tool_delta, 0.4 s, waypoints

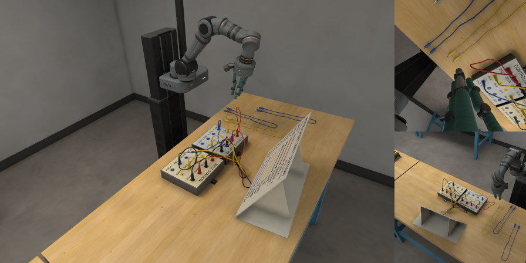R 169 641 1278, -19 97 18, 79 26 -55, 24. Base. Camera 832, -3 56 83, 100 5 0

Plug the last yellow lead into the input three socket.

R502536635514495500500 B500500500
